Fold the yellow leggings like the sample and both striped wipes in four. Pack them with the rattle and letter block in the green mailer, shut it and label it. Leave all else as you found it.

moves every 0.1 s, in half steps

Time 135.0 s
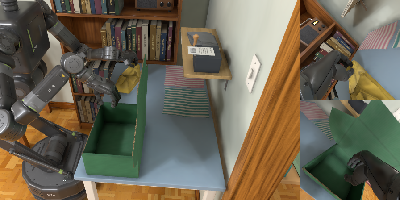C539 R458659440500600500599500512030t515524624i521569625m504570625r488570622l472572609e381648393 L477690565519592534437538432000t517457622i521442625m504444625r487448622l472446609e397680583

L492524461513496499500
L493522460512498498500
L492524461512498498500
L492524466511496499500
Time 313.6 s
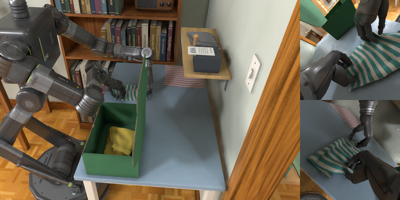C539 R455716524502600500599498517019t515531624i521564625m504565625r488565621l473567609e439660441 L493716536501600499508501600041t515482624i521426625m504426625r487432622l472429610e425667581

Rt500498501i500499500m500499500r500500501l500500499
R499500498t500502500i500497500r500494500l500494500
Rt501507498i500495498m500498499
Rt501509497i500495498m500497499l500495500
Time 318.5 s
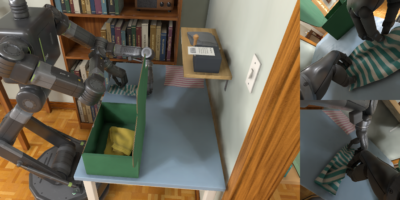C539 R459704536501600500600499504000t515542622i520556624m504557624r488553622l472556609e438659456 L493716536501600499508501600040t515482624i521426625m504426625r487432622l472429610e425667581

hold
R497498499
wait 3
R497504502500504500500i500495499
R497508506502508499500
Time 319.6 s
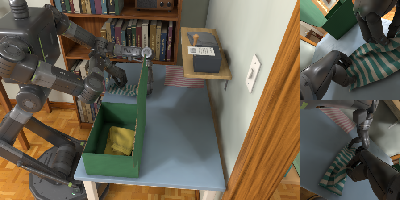C539 R458706539501600500600499496000t516542622i521556625m504557624r488553622l472555609e436660461 L493716536501600499508501600040t515482624i521426625m504426625r487432622l472429610e425667581

R496512505499508498500i500495498m500498500r500499500
R495512503500506500500
R495512499502506499500
R495510499502506499500t501508498
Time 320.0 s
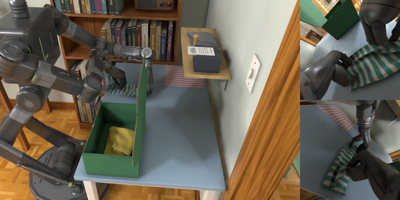C539 R457709540502600500600498491000t516542623i521556625m504557625r488552622l472555609e434661463 L493716536501600499508501600040t515482624i521426625m504426625r487432622l472429610e425667581

R495512499500506500500i499494498
R496512500m500497499l500499500
R496512500500504500500r500499500
R495510499500504500500t501508497i500492498l500499500
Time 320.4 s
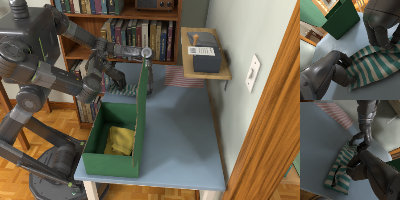C539 R456711540502600500599498488000t515542623i521557625m504557625r488552622l472554609e432662464 L493716536501600499508501600040t515482624i521426625m504426625r487432622l472429610e425667581

R495506499500504500500m501496499
Rr500499500l500499500
hold
R499498498t501509497m500496498
Ri499492497
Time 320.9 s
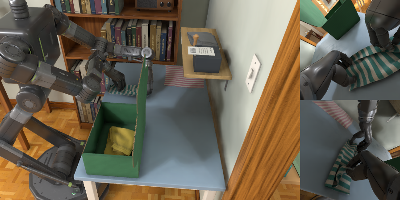C539 R456713540502600499599498486000t516542623i521556626m504556625r488551622l472553609e432663465 L493716536501600499508501600040t515482624i521427625m504427625r487432622l472429610e425667581

R499494498505498497500
R500486496512496493500l500499500
R501478495517494490500
R503474494519494489500e514498464
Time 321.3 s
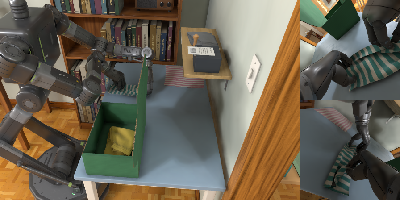C539 R457710540506600508599495488000t516542623i521556626m504556625r488551622l472552609e433664461 L493716536501600499508501600040t515482624i521427625m504427625r487432622l472429610e425667581

R503476494519494489500
R501476495519494489500
R503476498518494492500
R506476503517494490500
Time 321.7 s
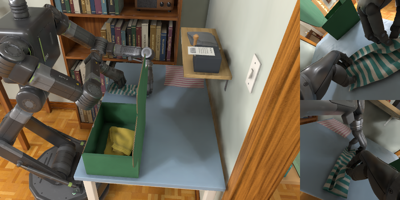C539 R457706540512597519599490491000t516542623i521556626m504556625r488551622l472552609e435664454 L493716536501600499508501600040t515482624i521427625m504427625r487432622l472429610e425667581

R508478507516494491500
R507478508514492492500
R507476508514492492500
R508476509516492491500
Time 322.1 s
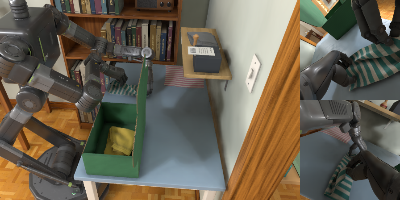C539 R460701543516594531599484495000t516542623i521556626m504556625r488551622l472552609e436663450 L493716536501600499508501600040t515482624i521427625m504427625r487432622l472429610e425667581

R506476510516492491500e496510484
R507478508516492491500e491516484
R508482509514494492500e491514489
R511490515510492494500
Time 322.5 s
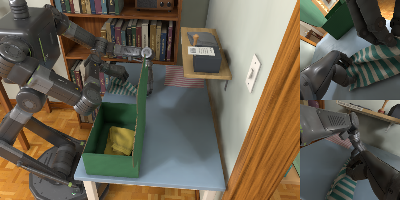C539 R462697545520589541598479498000t516542623i521556626m504556625r488551622l472552609e435665447 L493716536501600499508501600040t515482624i521427625m504427625r487432622l472429610e425667581

R514496520509492495500
R515500522509492495500
R515498522510492497500
R514500520508492498500
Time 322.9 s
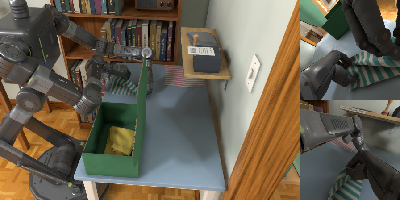C539 R465698550519586547597477503000t516542623i521556626m504556625r488551622l472552609e435665447 L493716536501600499508501600040t515482624i521427625m504427625r487432622l472429610e425667581

R514498520507492496500
R514498520509492495500
R511498515507494496500
R504498507
